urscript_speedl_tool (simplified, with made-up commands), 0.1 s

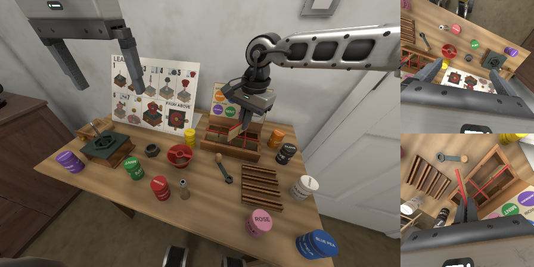R 140 275 337, 0 100 -1, -63 1 77, 3. L -171 103 246, 0 100 0, -99 0 15, 110. Base. Head 9 43. Camera 415, 0 68 73, 100 0 0

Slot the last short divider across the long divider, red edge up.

right: speedl(in_tool([-0.022, 0.185, 0.027, 0.00, 0.00, -1.28]), a=5)
right: rq_move(255)
left: speedl(in_tool([0.000, 0.000, 0.000, 0.00, 0.00, 0.00]), a=5)
left: rq_move(0)
set_base([0.000, 0.000, 0.00])
set_head([0.00, 0.00])
